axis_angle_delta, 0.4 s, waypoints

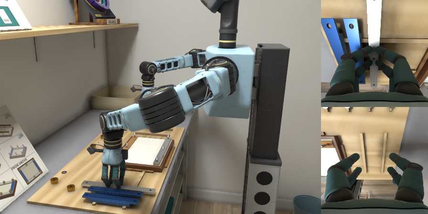R 422 -274 941, 0 0 -100, 0 -100 0, 64, tips 19 -40 131, 19 40 131, -19 40 131, -19 -40 131. L 400 283 862, 0 1 -100, 0 -100 -1, 6, tips 19 10 132, 19 -12 132, -19 -12 132, -19 10 131. Base. Camera 56 1143 1403, 20 -94 -29, -98 -21 0

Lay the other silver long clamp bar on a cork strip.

right position: 0.1 0.1 0.0; gripper: 6.4; thumb: 0.0 0.1 0.0; index: 0.0 0.0 0.0; middle: 0.0 0.1 0.0; ring: 0.0 -0.1 0.0
left position: 0.1 -0.4 3.4; rotation: -0.25 0.09 -0.96 1.2; gripper: 0.0; thumb: 0.0 -1.9 -1.0; index: 0.0 2.8 -1.5; middle: 0.0 2.8 -1.5; ring: 0.0 -2.5 -1.5
base: 0.0 0.0 0.0
